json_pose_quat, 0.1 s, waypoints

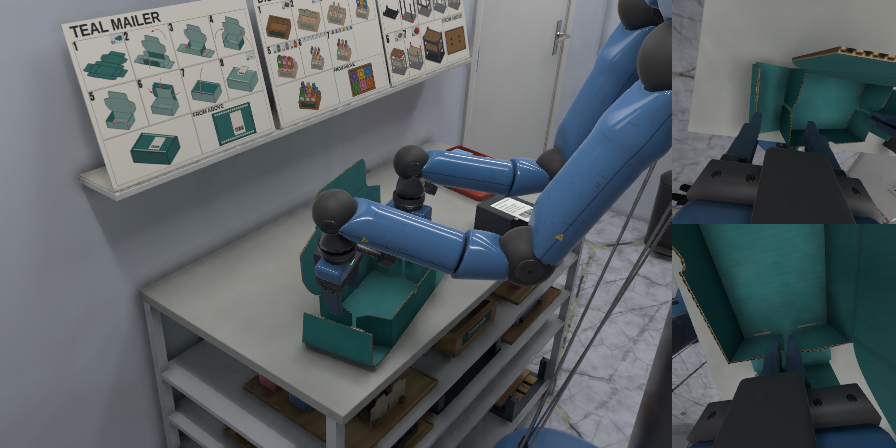R 487 -58 73, 0 0 -100, 98 -20 0, 10. L 548 222 132, 2 -31 -95, -19 -93 30, 61. Base. Camera 259 1201 840, 26 -84 -48, -95 -30 0
{"right": {"position": [0.487, -0.058, 0.073], "rotation": [0.003, 0.775, 0.632, 0.000], "gripper": 0.010}, "left": {"position": [0.548, 0.222, 0.132], "rotation": [0.157, 0.983, -0.094, 0.023], "gripper": 0.061}, "base": [0.000, 0.000, 0.000]}

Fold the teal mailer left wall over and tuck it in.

{"right": {"position": [0.489, -0.059, 0.058], "rotation": [-0.001, 0.775, 0.632, -0.001], "gripper": 0.014}, "left": {"position": [0.560, 0.274, 0.112], "rotation": [0.326, 0.940, -0.094, -0.032], "gripper": 0.094}, "base": [0.000, 0.000, 0.001]}
